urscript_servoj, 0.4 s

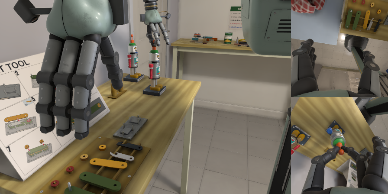R joints 126 54 -128 106 -78 25 2, 478 -335 1098, -10 8 -99, -69 71 13, 2, tips 0 -8 144, 23 87 140, 0 11 146, -23 83 142. L joints 4 123 -3 129 -69 26 -138, 357 431 1147, 0 0 -100, 0 -100 0, 126, tips 0 76 145, 23 -74 147, 0 -74 147, -23 -74 147. Torso joints 822. Base. Camera 202 685 1269, 28 -88 -39, -96 -30 -1
servoj([2.2025, 0.9501, -2.2304, 1.8541, -1.3669, 0.4306, 0.0378]) # right
rq_move(252) # right
set_thumb([0.000, -0.008, 0.144]) # right
set_index([0.023, 0.087, 0.140]) # right
set_middle([0.000, 0.011, 0.146]) # right
set_ring([-0.023, 0.083, 0.142]) # right
servoj([0.0734, 2.1525, -0.0533, 2.2565, -1.1989, 0.4590, -2.4056]) # left
rq_move(0) # left
set_thumb([0.000, 0.076, 0.145]) # left
set_index([0.023, -0.074, 0.147]) # left
set_middle([0.000, -0.074, 0.147]) # left
set_ring([-0.023, -0.074, 0.147]) # left
set_torso([0.822])
set_base([0.000, 0.000, 0.0000])

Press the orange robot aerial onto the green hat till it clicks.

servoj([2.2029, 0.9493, -2.2302, 1.8530, -1.3675, 0.4313, 0.0372]) # right
rq_move(218) # right
set_thumb([0.000, -0.020, 0.144]) # right
set_index([0.023, 0.095, 0.135]) # right
set_middle([0.000, 0.020, 0.146]) # right
set_ring([-0.023, 0.092, 0.137]) # right
set_base([0.000, 0.000, -0.0003])
